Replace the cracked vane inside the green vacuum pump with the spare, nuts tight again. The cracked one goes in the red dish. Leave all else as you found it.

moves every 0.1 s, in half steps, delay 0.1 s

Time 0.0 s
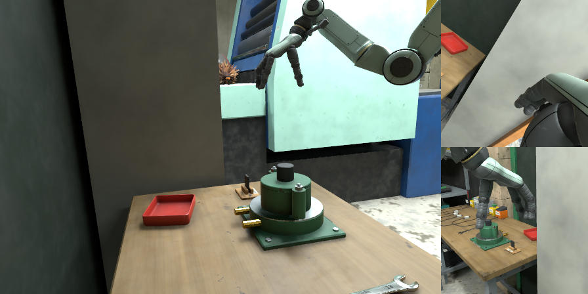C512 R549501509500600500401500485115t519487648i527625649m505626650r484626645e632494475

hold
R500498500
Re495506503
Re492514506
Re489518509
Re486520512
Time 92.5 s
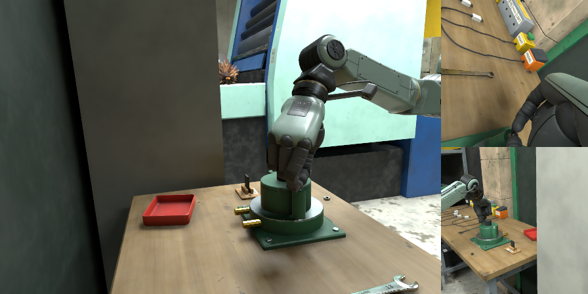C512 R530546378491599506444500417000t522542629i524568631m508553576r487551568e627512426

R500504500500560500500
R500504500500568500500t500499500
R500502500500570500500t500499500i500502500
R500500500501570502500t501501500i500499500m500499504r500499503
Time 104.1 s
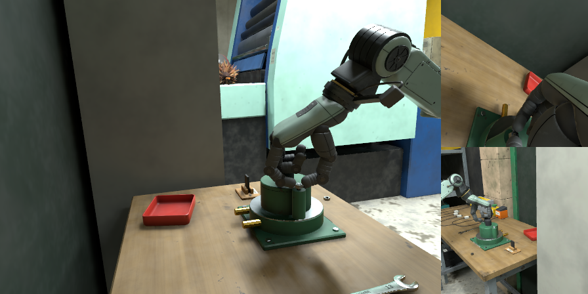C512 R531546379501599510401500514000t522542628i524569630m508552586r486549577e632512415

R498500501500500500500m500500497r500500497
R500500500500482500500t501505498i501497499m500500497r500500497
R499500498500452500500i501496499m500500497r500501497
R498500501500436500500t501506497i501496498m500500497r500501497
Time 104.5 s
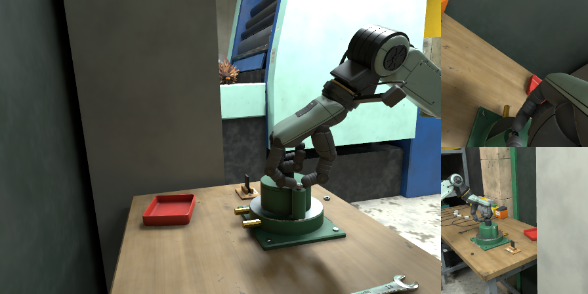C512 R530546379500599511400500497000t522542629i525569630m508553582r486549573e633514417

R498500501500432500500t501507497i500495498m500500497r500501497
R499502498500432500500t501508497i501494498m500500497r500501497
R499502498497432499500i501494497m500501497
R500502500497432499500m500501497r500501498
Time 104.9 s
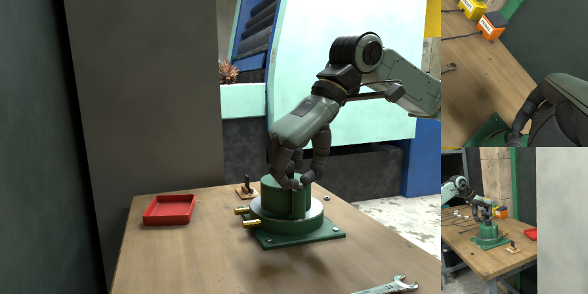C512 R530546378494599509415500447000t522542629i525568630m508553578r486550570e633515423

R500502500500432500500
R499502498500434500500
R500502500499460498500t501505498i501497499
R498502501499514498500t500501500i500499500m500500501
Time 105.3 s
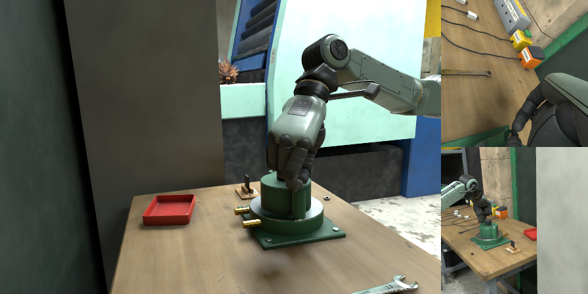C512 R530546378491599506444500417000t522542629i525569630m508554577r486551569e628513425

R498502501499554498500t500499500i500501500r500500501
R500502500500568500500
R502502499500570500500t500498500i500502500
R500502500500568500500t500498500
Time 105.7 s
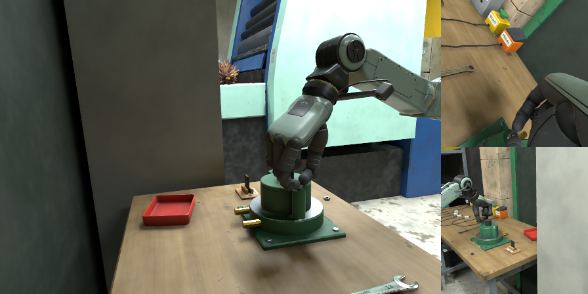C512 R530546379495600509414500450002t522540629i525570630m508554577r486551569e633515423

R500502500500568500500t501502500i500498501m499499512r500497510
R500500500501570502500t500502500i500496501
R500498500503572501500i500495500
R500500500503560501500t500504498i500499498
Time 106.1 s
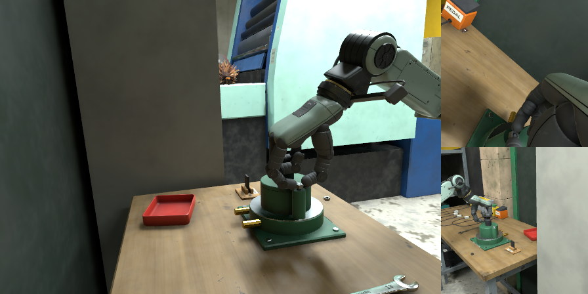C512 R530546379500600510400500500001t522540630i524568632m508552589r486548579e633513417

R500500500501532502500t501506497i501497497m500500498r500501498
R501500502500498500500m500500496r500500496
R500500500502462499500t501504498i500498499
R499500498502438499500t501504498m500500496r500500497
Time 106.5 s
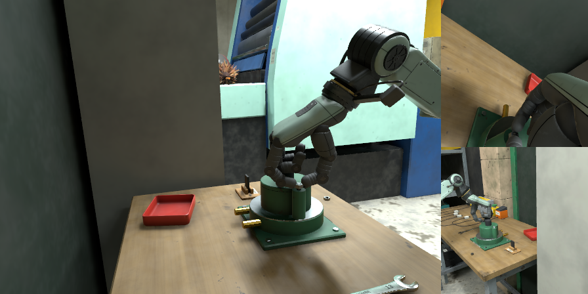C512 R530546379501599510400500507000t522541629i525568630m508552586r486548576e632513415

R499500498500432500500t501505498i501496498m500500496r500501497
R500500500498432501500t501506498r500501497
R500500500498432501500t501507497i501495498m500500496r500501497
R499500498500432500500r500501497
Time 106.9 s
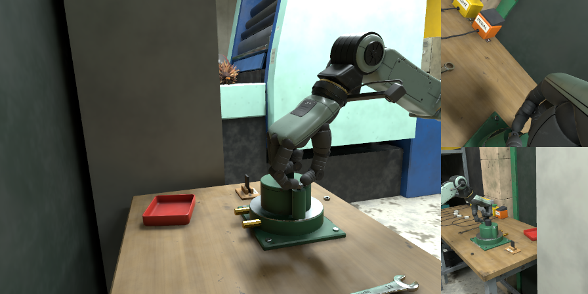C512 R530546379494599510413500451000t522542629i525569630m508553581r486549572e633515423

R499502498499432498500t501508497i501494497m501500497r500501497
R499502498499432498500i501493497m500501497r500501497
R500500500499448498500t501505498i501496498m500500499r500500499
R500502500499502498500t500501500i500499500m500500501r500500501
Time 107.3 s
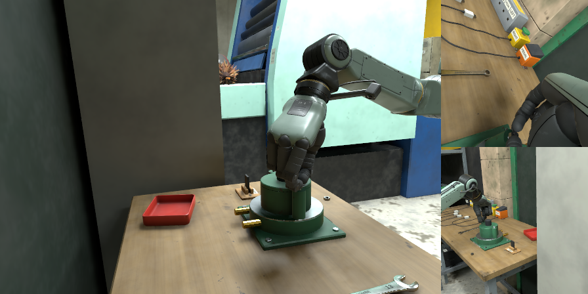C512 R530546378491599506446500416000t522542629i525569630m508553578r486551569e627512426

R500502500500550500500t500499500i500501500
R500502500500568500500
R500502500500570500500t500498500i499502500
R500502500500570500500
